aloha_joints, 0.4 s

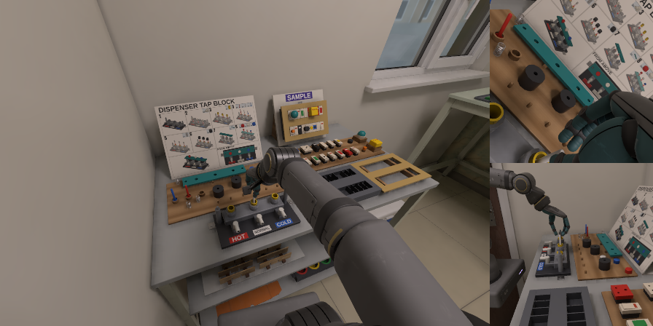R joints -4 -21 -2 123 7 42 -12, 408 38 114, 0 0 -100, 98 18 0, 14, tips 13 27 105, 18 53 105, 3 54 106. Torso joints 414. Camera 24 142 539, 77 -15 -62, -20 -98 0
[-0.062, -0.375, -0.033, 2.146, 0.123, 0.739, -0.216, 0.17, 0.013, 0.027, 0.105, 0.018, 0.053, 0.105, 0.003, 0.054, 0.106, 0.414]

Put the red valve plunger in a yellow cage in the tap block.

[-0.062, -0.240, 0.141, 1.909, 0.021, 0.827, 0.026, 0.24, 0.013, 0.023, 0.105, 0.018, 0.056, 0.105, 0.003, 0.056, 0.106, 0.414]
